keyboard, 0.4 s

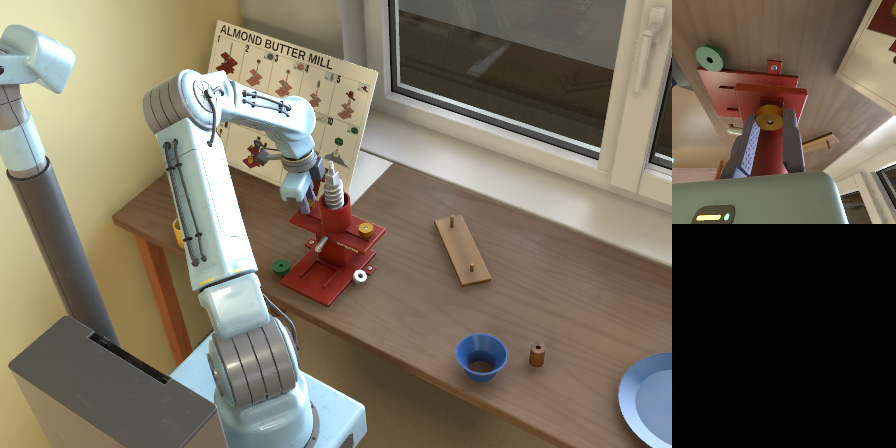R -138 1172 1330, 11 99 -3, 27 0 96, 27. Camera 1295, -5 68 73, 100 7 0

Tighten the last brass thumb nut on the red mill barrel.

> d7 s7 e45 x27
